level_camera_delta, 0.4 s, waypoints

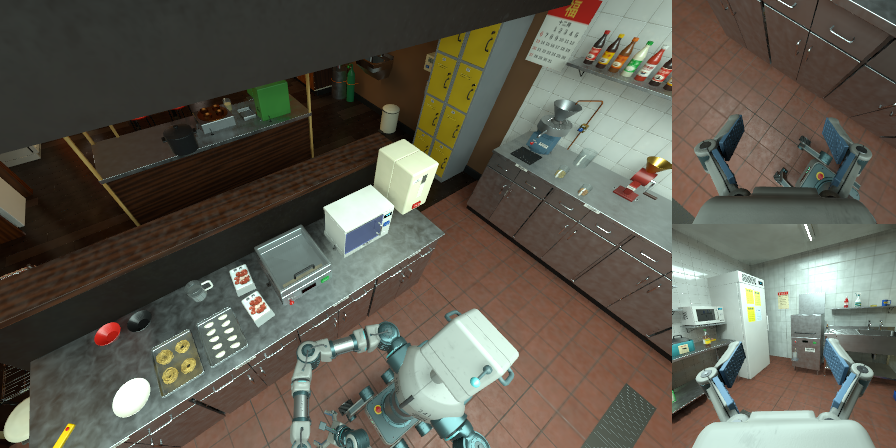R -212 1100 -164, -50 -31 -81, -85 0 53, 96. L -45 1412 100, -62 74 25, 37 0 93, 96. Base. Camera 1552, 1 77 64, 100 -1 0

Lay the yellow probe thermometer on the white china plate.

R500500500499500500500 L500500499 B623500499
